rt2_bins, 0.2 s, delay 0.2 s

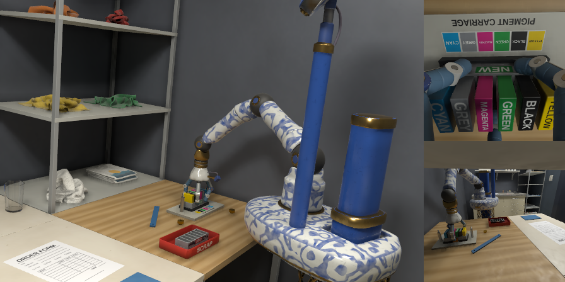R 598 42 49, -1 0 -100, 16 99 0, 70, tips 0 -38 146, 32 15 145, -47 27 147. Base. Camera -920 1199 687, 77 -61 -19, -60 -79 10

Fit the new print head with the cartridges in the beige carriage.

0 128 128 127 128 128 128 128 128 120 130 136 128 129 113 138 130 128 128 128
